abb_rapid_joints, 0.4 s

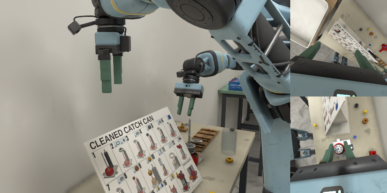R joints 101 49 -93 117 -75 59 -27, 385 -99 223, -1 52 -85, 100 3 0, 32. L joints -20 129 43 98 -55 93 -125, 401 356 411, 0 0 -100, 40 -92 0, 110. Torso joints 517. Base. Camera 21 866 515, 48 -85 -21, -87 -49 -2
T_ROB_R: MoveAbsJ [100.6,48.6,-93.4,116.9,-74.9,59.4,-27.3], vmax, fine, tool0;
T_ROB_R: g_MoveTo 31.9;
T_ROB_L: MoveAbsJ [-20.1,129.0,42.8,98.0,-55.4,92.6,-124.5], vmax, fine, tool0;
T_ROB_L: g_MoveTo 110.0;
Set_torso [516.8];
Set_base [0.0,0.0,0.0];

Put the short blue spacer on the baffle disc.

T_ROB_R: MoveAbsJ [91.5,29.6,-90.8,83.6,-64.9,72.7,-69.2], vmax, fine, tool0;
T_ROB_L: MoveAbsJ [-20.0,128.9,42.8,98.2,-55.4,92.7,-124.4], vmax, fine, tool0;
Set_base [-0.1,0.0,0.0];
